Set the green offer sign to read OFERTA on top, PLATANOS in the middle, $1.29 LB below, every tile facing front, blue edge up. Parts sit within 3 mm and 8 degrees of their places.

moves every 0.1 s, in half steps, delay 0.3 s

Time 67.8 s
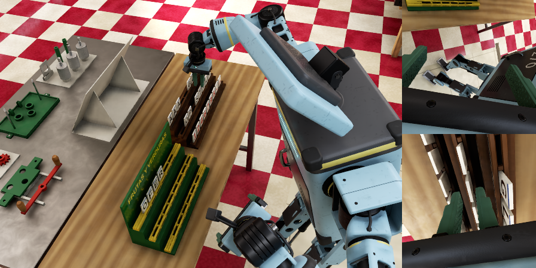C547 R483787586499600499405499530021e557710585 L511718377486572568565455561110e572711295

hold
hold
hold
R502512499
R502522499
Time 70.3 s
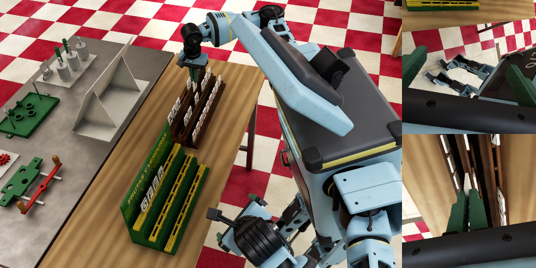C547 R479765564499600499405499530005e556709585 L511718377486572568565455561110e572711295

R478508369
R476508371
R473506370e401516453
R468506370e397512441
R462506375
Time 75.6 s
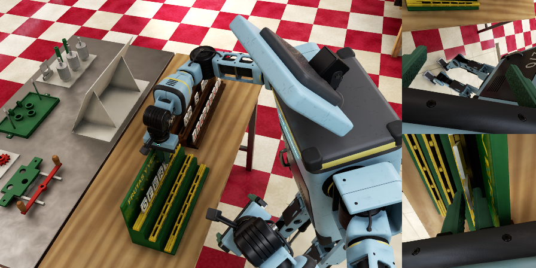C547 R455777473499600500405500531014e492722541 L511718377486572568565455561110e572711295

R544438610
R535442618
R519444620500500500507
R497448622
R475462620
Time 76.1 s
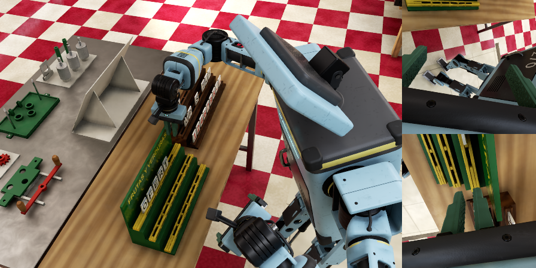C547 R463760493499600499405499531014e504715559 L511718377486572568565455561110e573711295

R454494616
R450534598e520502512
R462582568500498500500e515512509
R477608539500498500500
R489610519
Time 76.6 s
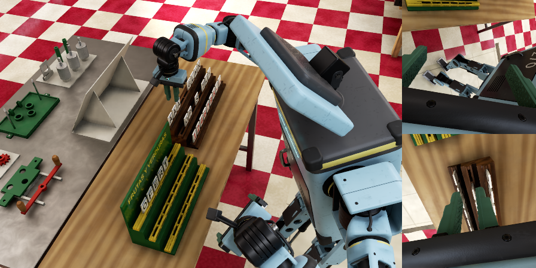C547 R461750525499600499405499530021e520711572 L512718377486572568565455561110e573711295

R495586507
R500560503
R501538502
hold
R499504498
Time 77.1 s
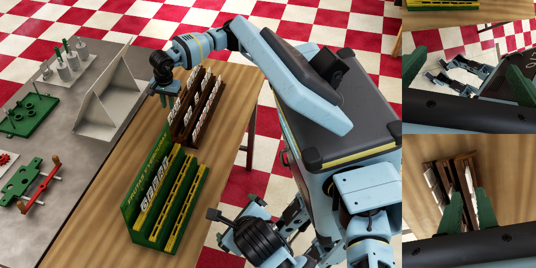C547 R454773535500600498405500530021e522716573 L511718377486572568565455561110e573711295

hold
hold
R500512500
R500524497503500500500
R500530497
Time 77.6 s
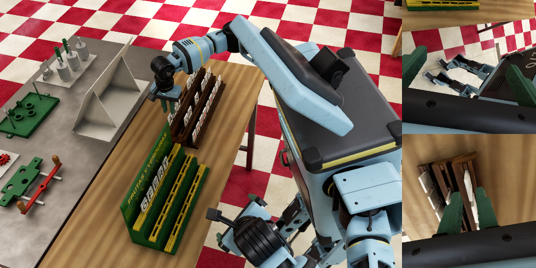C547 R454778535499600498405500530021e522718573 L511718377486572568565455561110e572711295

R502526499
R500518500
R500510500500500500480
hold
hold
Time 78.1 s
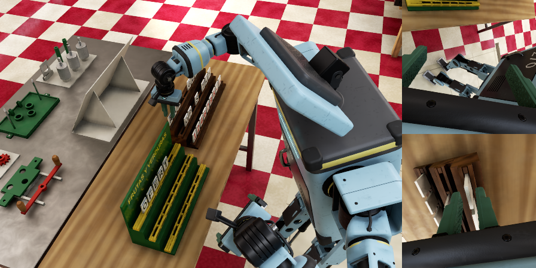C547 R454784535499600500405499530021e522719572 L511718377486572568565455561110e572711295

hold
R500496500
R500478500
R500454497
R509428480
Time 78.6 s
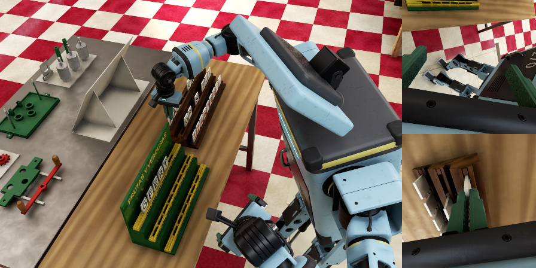C547 R454785535499600500405499530005e522719572 L511718377486572568565455561110e572711295

R524414456
R544432424
R555460395499502498500e483488491
R545480377e459494474
R523488369e435502454
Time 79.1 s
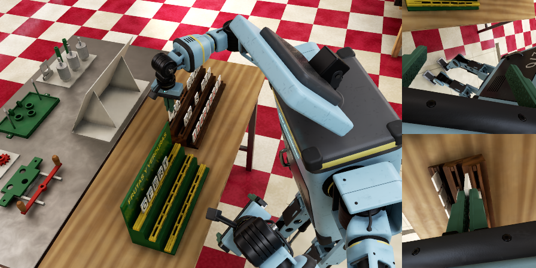C547 R458769529499600500405499530005e522716573 L511718377486572568565455561110e572711295

R492492368497500500500e418506432
R467500378
R461522403
R469544432
R481548467
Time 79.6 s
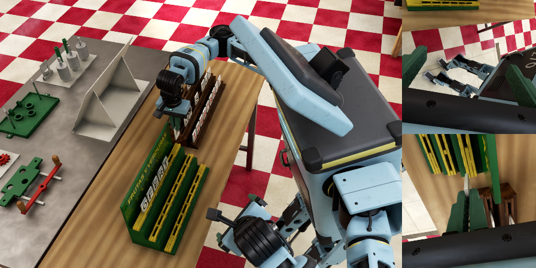C547 R464764496500600499405500531005e509715563 L511718377486572568565455561110e572711295

R493536488
R499520498
hold
hold
hold
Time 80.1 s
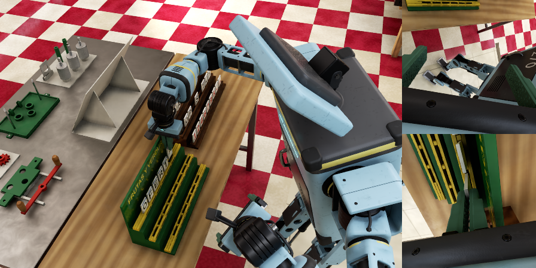C547 R458774483500600498405500531005e498720551 L511718377486572568565455561110e572711295

R500502500
R498506501503500500500
R498510501
R500512500
R502512499
R500512500
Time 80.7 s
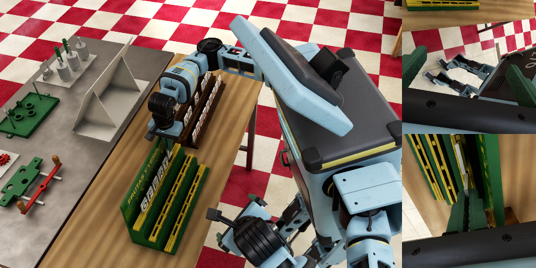C547 R458775484499600499405500531005e498721551 L511718377486572568565455561110e572711295

R500512500
R501512502
R501512502
R500510500
R500510500
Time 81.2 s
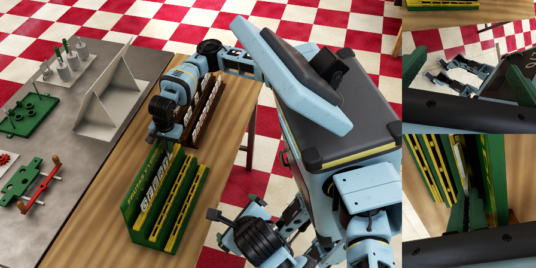C547 R458778483499600499405500531005e498722550 L511718377486572568565455561110e572711295

hold
hold
R500502500500500500510
R500502500500500500509
hold
R500500500
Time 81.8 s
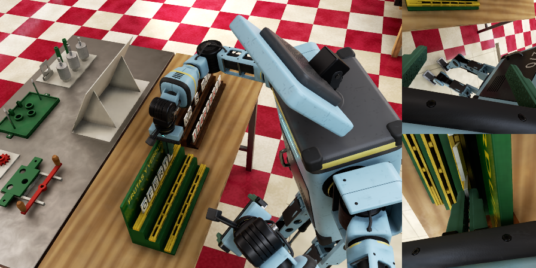C547 R458780483499600499405499531005e498723550 L511718377486572568565455561110e572711295

R500494500
R500476500
R505462509
R520464541
R536480574
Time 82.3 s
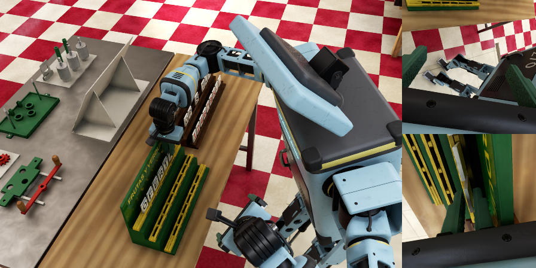C547 R458780483499600499405500531014e498723550 L511718377486572568565455561110e572711295

R544500600
R544516613500500500507
R538522618
R529522620
R520522622499498498500
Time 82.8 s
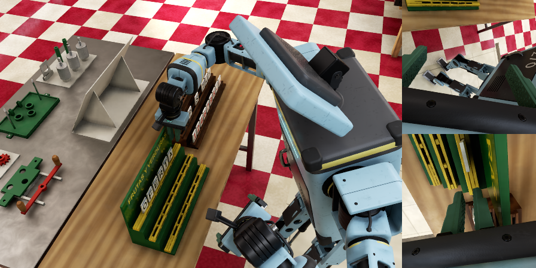C547 R465774497499600499405499531014e508720562 L511718377486572568565455561110e572711295

R514522624
R510522622
R507522612
R506524595
R506524572
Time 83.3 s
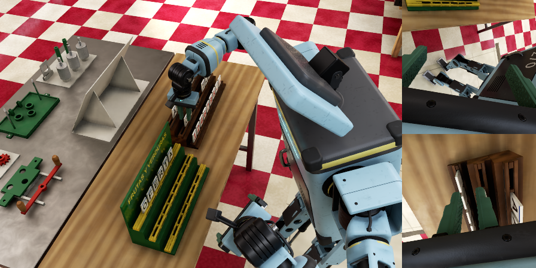C547 R471780529499600499405500530021e532716578 L511718377486572568565455561110e572711295

R503524546
R501520524
R500510510
R500502503
hold
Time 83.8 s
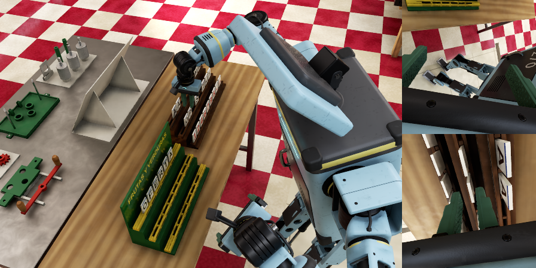C547 R473786552499600498405500530021e543714582 L511718377486572568565455561110e572711295

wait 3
R499500498
hold
R499500498
hold
hold
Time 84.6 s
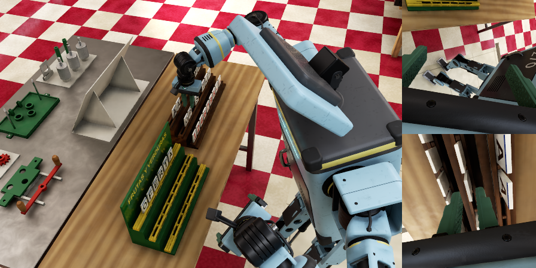C547 R473787553499600499405499530021e543714582 L511718377486572568565455561110e572711295

R503512500502500499500
R503526500
R503532500
R501530502
R500520500
R500512500500498500480
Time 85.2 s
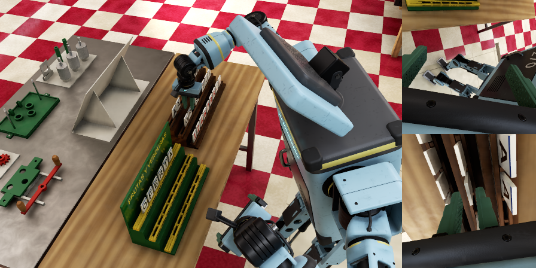C547 R473790553500600499405500530021e542715582 L511718377486572568565455561110e572711295

hold
hold
hold
R500496500
R500478500
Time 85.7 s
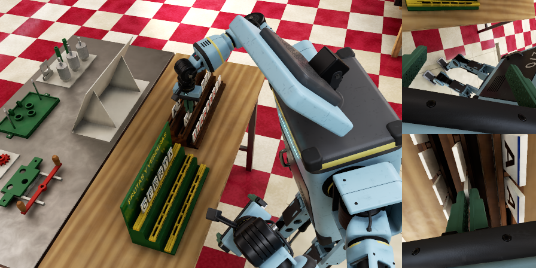C547 R473795553500600499404500529005e541716581 L511718377486572568565455561110e572711295

R500454500
R499424498
R498400494
R498396468
R494408438499502498500
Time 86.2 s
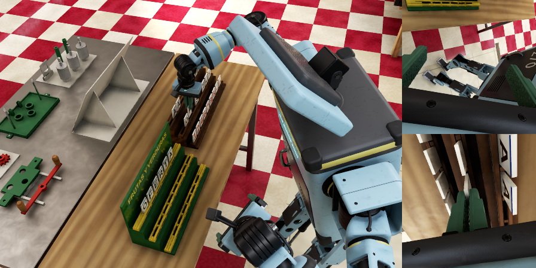C547 R473788553500600499404500529005e542714582 L511718377486572568565455561110e572711295

R492446404e450500486
R489482381e433506477
R488502369
R489514368500500500500
R485512369
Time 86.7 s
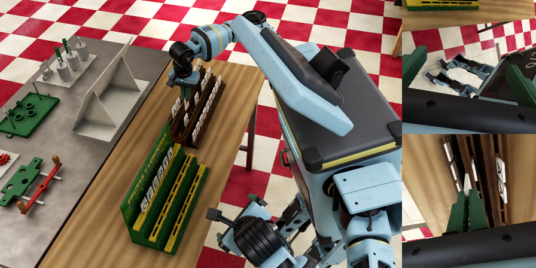C547 R472767538500600499405500530005e539712581 L511718377486572568565455561110e572711295

R483512370
R479512371
R476514371
R472514372e415512409
R470512373498502501500
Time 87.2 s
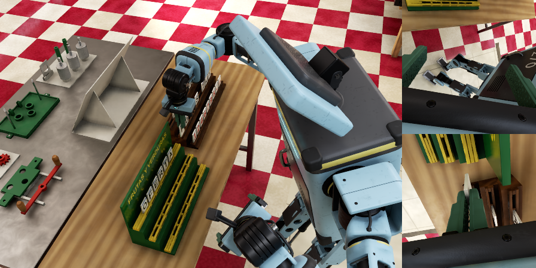C547 R469769503500600500405500530005e515717568 L511718377486572568565455561110e572711295

R470510373
R470512373
R470514373
R470514373
R472512374
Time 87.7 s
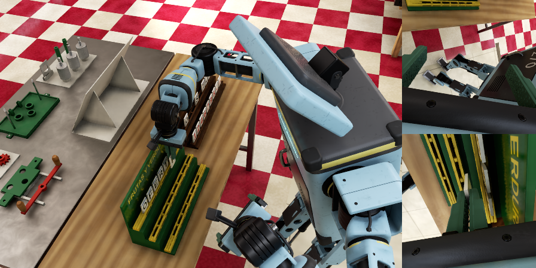C547 R461773469500600499405501531005e493721543 L511718377486572568565455561110e572711295

R470512376
R470516378
R471522383
R476528402
R481534425
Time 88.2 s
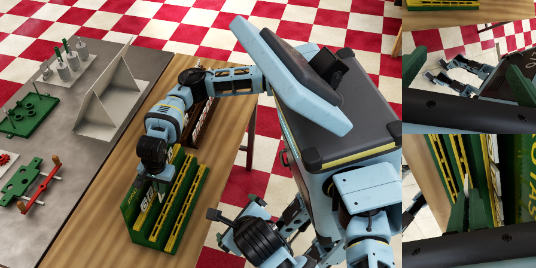C547 R454776435501600499405501531005e483724510 L511718377486572568565455561110e572711295

R486534457
R492530481
R496518495
hold
hold
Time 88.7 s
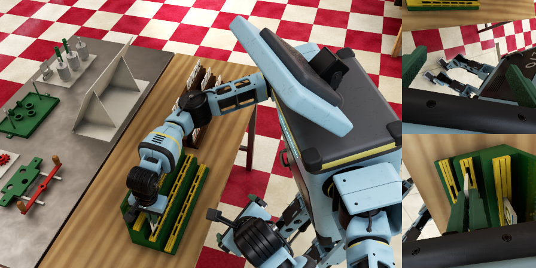C547 R449784414500600499405501531005e485726484 L511718377486572568565455561110e572711295

hold
hold
hold
R500500503
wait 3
R500504500
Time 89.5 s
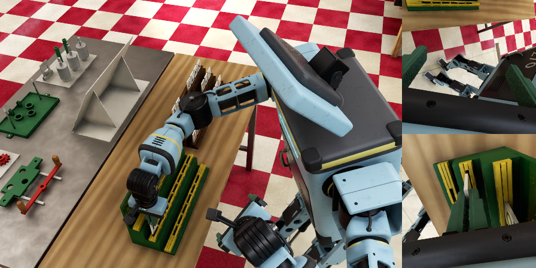C547 R449785414500600499405501531005e485727483 L511718377486572568565455561110e572711295

R500508500501500502500
R500510500
R499510498
R499512498
R500512500
R501510502
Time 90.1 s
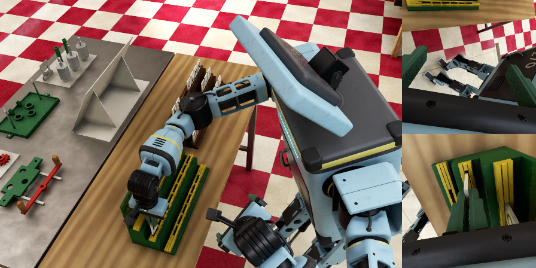C547 R449787414499600499405500531005e485727483 L511718377486572568565455561110e572711295

R501510502
R500512500
R500514500
R500512500
R500508500
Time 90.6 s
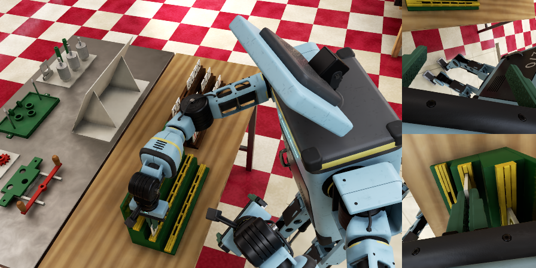C547 R449790414499600499405500531005e486729482 L511718377486572568565455561110e572711295

hold
hold
hold
R500502500500500500510
R500502500500500500509
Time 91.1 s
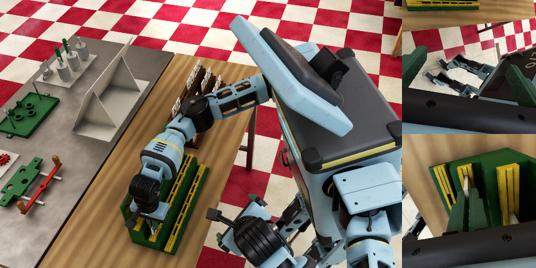C547 R449792414499600499405500531005e486730482 L511718377486572568565455561110e572711295

hold
hold
R500496500
R500476500
R501454504
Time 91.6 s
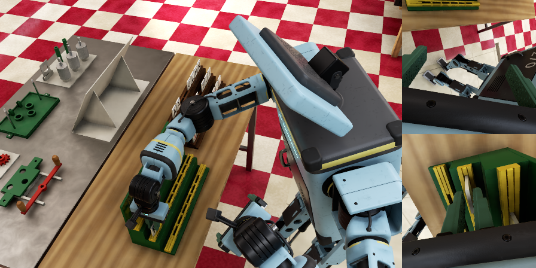C547 R449792414499600499405500531014e486730482 L511718377486572568565455561110e572711295

R507436528
R513430558500500500507
R521448593
R528472618
R531490632
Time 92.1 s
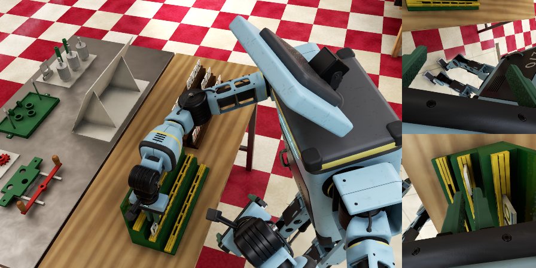C547 R450782418499600499405499531014e484726486 L511718377486572568565455561110e572711295

R532494633
R533498632
R533498632500500497493
R532498633
R532498633e559486616
